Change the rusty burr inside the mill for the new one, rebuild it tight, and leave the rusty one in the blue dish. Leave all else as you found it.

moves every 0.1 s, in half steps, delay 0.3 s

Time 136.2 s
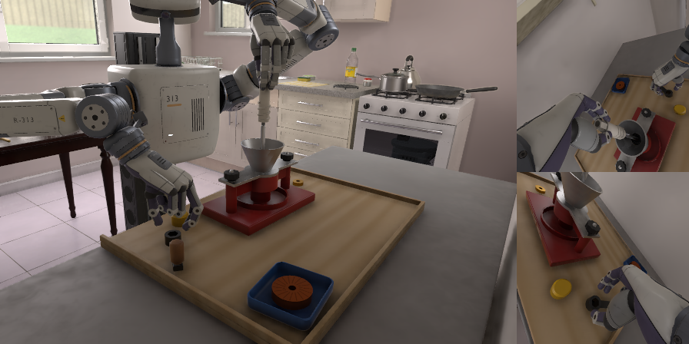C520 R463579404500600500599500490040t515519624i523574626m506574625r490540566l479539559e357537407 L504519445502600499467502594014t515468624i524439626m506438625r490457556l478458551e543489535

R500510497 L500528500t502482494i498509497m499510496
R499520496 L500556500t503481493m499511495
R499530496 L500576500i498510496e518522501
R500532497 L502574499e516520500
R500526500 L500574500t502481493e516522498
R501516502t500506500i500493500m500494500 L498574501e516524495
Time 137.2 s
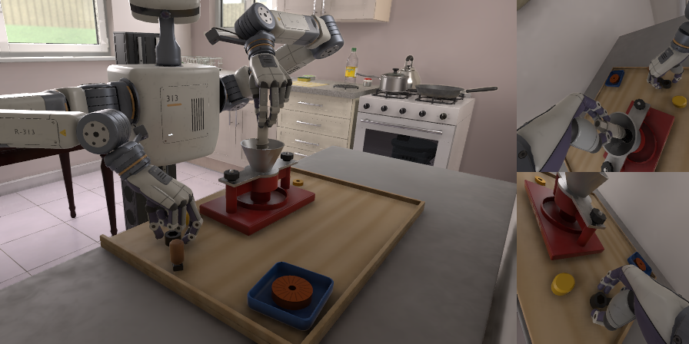C520 R463586403500600500599500490034t515522624i523571626m506571625r490540566l479539559e356538407 L504541445502600499467502594013t516467624i524439625m506439625r490457556l478458551e547495534

Rt503527490i498486495m500487495 Lt500495499i499503499m500503499
R500498500t502523492r500500497 Lt500501500i500499500m500499500
R500486500t502523492i498488497m500486495r500500497l501500498 Lt500503500i500497500m500497500
R501468502l500500498 Lt500505500i500495500m500495500
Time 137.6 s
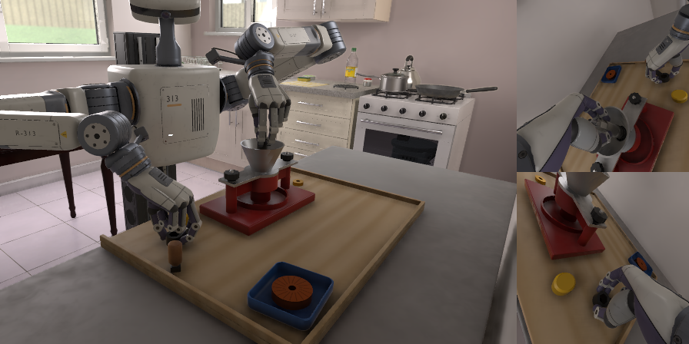C520 R463587403500600500599500490022t516530623i524566625m506568625r490540564l479539558e357538407 L504550445502600499467502594014t516467624i524439625m506439625r490457556l478458551e549499533

R507440509r500500497l500500498e508480497 L500496500t500509500i500491500m500491500r500500503l500502504
R516418518t501523492l500500498 L500492500t500507500i499493500r500501504l500501503
R532406531r500501497l500501498 L500482500t500504500i499496500m501496500r500502507l501502506
R544408542499500498500 L501472502r500501504l500500503
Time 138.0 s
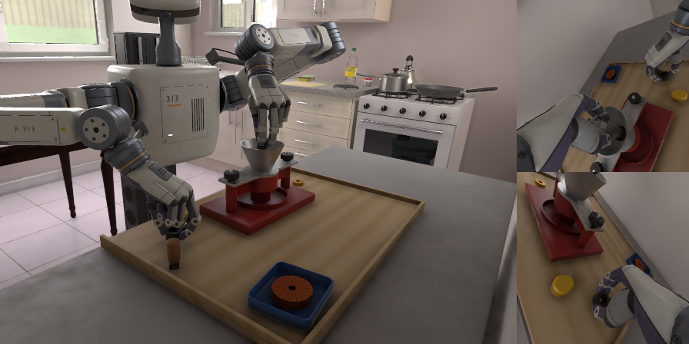C520 R463583403500600500599500490021t516530623i524565625m506567625r490540561l479539555e357538407 L504550445502600499467501594022t515472624i524435625m506435625r490457556l478458551e549499533

R553412550 L502458499r500499504l500500503
R553416555r500501498l500501498e568448479 L503446500t500503500i500497500m500497500r500500502l500500502
R557420559 L506430508500504500500r500500502
R560422560498500501500 L515424522500508500500
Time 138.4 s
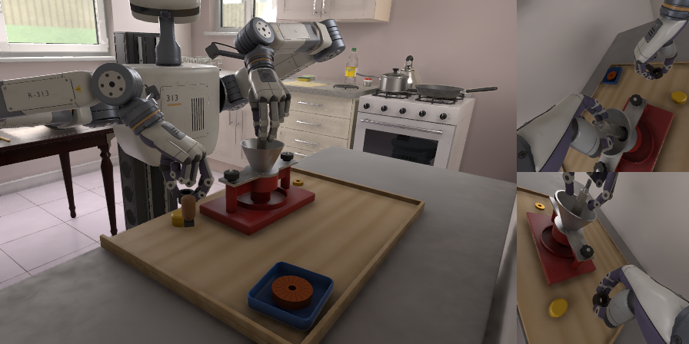C520 R469565410501600499599499490021t515529623i524564625m506567625r490541558l479540553e363532404 L504545445502600499467502594033t515477624i524429626m506429625r490459562l478460557e549498533

R563428563r499501499l500501499 L530448545500510500500r500501501l501500501
R564430564499500498500 L545482566501510502500r500501501e531518578
R566434567499500498500e585438507 L555524579501510502500e541538593
R568434566e585434514 L556550581501510502500r500500501l500501501e541552597
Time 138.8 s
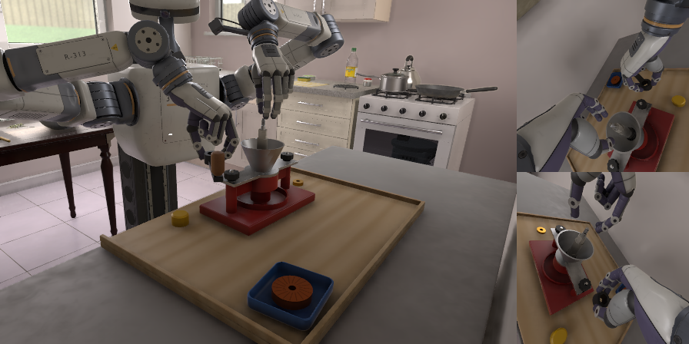C520 R481550421500600499599500490021t515529623i524564625m506567625r490541556l478541551e377522400 L506532448502600499470502595039t515480624i524426626m506426625r490459564l478460558e548495537

R569438568 L554572577501510502500r500500501
R566446567 L551582574501510502500
R558464556499500498500 L548590567500510500500
R544484542 L541594562500510500500
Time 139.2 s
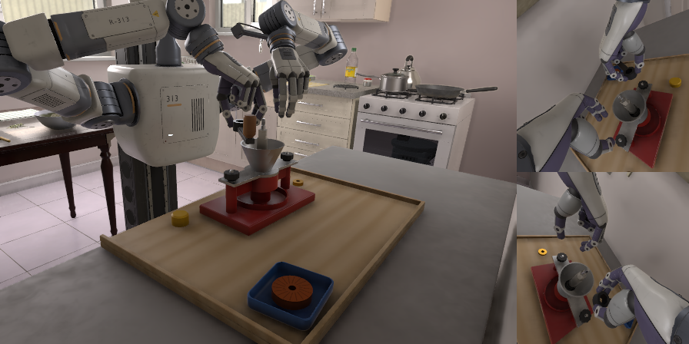C520 R494536434501600498599499490021t515529623i524564625m506567625r490542556l478542551e394510401 L516537463501600499476501597039t515480624i524426626m506426625r490460566l479461559e555501553

R524506524 L536598555501510502500e509568579
R507518509 L533602548501510502500e502562573
R500518500 L528606542501508502500
L520602532501508502500
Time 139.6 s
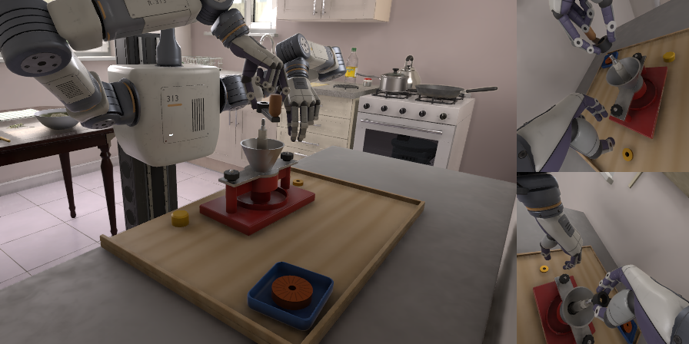C520 R504530445501600497599499490021t515529623i524564625m506567625r490542556l478542551e409501405 L525555476501600499483501599039t515480624i524426626m506426625r490460566l479461560e560516571

L513584520500510500500
L507564509500510500500
L502538503
L500520500
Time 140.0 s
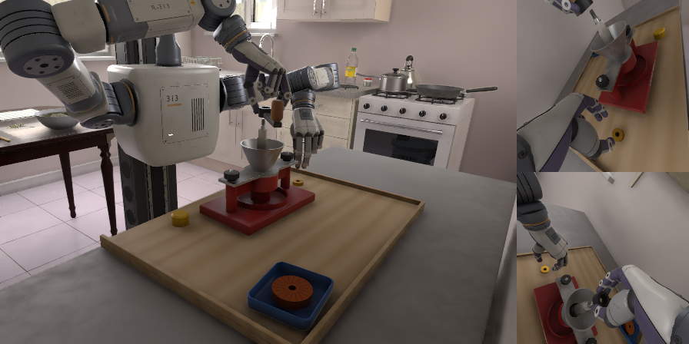C520 R505533445501600498599499490021t515529623i524564625m506567625r490542556l478542551e411502405 L530575484500600500489500599039t515480624i524426626m506426625r490460566l479461560e560528584

L500508500
hold
hold
hold
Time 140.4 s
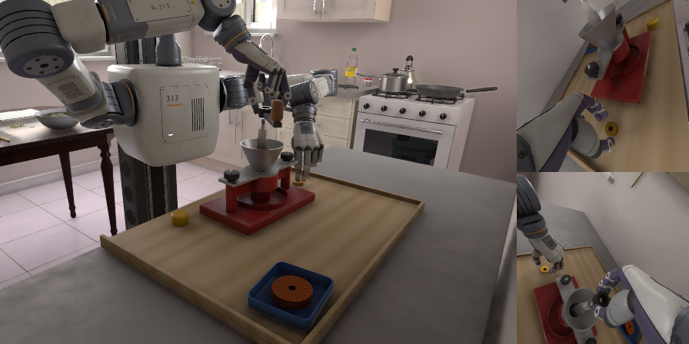C520 R505533445501600498599499490021t515529623i524564625m506567625r490542556l478542551e410502405 L531583484500600500493500600039t515480624i524426626m506426625r490460566l479461560e560532586

hold
Lt500501500i500498500m500501500
Lt500508501i499490501m499510495
Lt500519501i496479501m499522479
Lt500527500i493474499m499528460
Lt500525498i493479497m500520456
Li498488497m501508474
Li498496498m501501489
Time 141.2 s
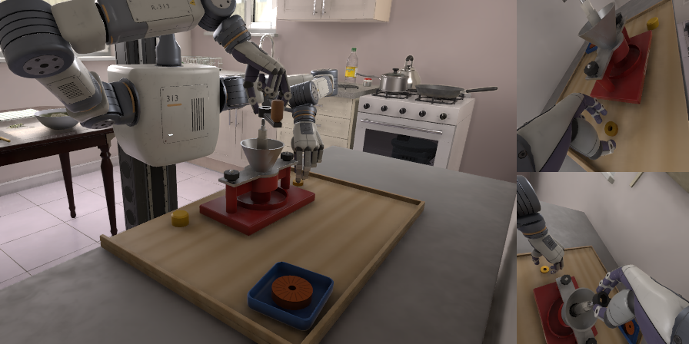C520 R505533445501600498599499490021t515529623i524564625m506567625r490542556l478542551e410502405 L531583484500600500493500600046t515488625i522416627m506437619r490460566l479461560e560532586

Lm501500496
hold
R498502501 Lt500492502i499504501m500500498
R496514501502496499500i498490497m499486494r500501500 Lt500484501i499512501
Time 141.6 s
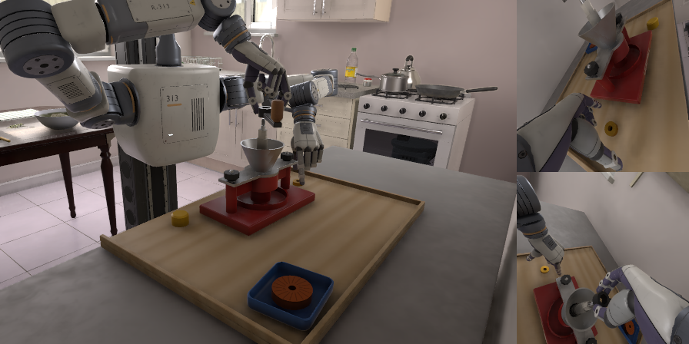C520 R505533445501600498599499490021t515529623i524564625m506567625r490542556l478542551e410502405 L531583484500600500493500600071t515512623i517395624m506456578r490460566l479461560e560532586

R492528499505490496500 Lt500485500
R493534495509492498500 Lt500489496i500507499
R498532494511496501500e488522489 L500502500t500491491i500506491
R500522497 Lt500489484i500508486
